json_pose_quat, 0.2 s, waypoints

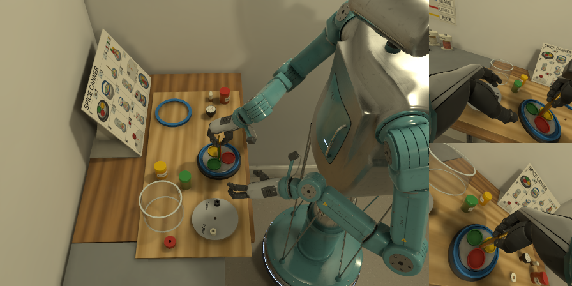R 444 -77 121, 4 -4 -100, 97 -25 5, 1, tips 11 39 123, 24 52 124, 5 58 125. L 377 93 152, 41 -71 -57, -86 -50 0, 80, tips 15 0 125, 21 -94 126, 4 -94 125. Base. Camera 478 749 1180, -1 -62 -79, -100 3 -1
{"right": {"position": [0.444, -0.077, 0.121], "rotation": [0.029, 0.792, 0.610, 0.002], "gripper": 0.001, "thumb": [0.011, 0.039, 0.123], "index": [0.024, 0.052, 0.124], "middle": [0.005, 0.058, 0.125]}, "left": {"position": [0.377, 0.093, 0.152], "rotation": [0.230, 0.769, -0.443, 0.400], "gripper": 0.080, "thumb": [0.015, 0.000, 0.125], "index": [0.021, -0.094, 0.126], "middle": [0.004, -0.094, 0.125]}, "base": [0.000, 0.000, 0.000]}

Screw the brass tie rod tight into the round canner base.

{"right": {"position": [0.443, -0.076, 0.122], "rotation": [0.029, 0.794, 0.608, 0.002], "gripper": 0.007, "thumb": [0.011, 0.037, 0.123], "index": [0.024, 0.055, 0.124], "middle": [0.004, 0.061, 0.126]}, "left": {"gripper": 0.079, "thumb": [0.015, 0.001, 0.124]}}
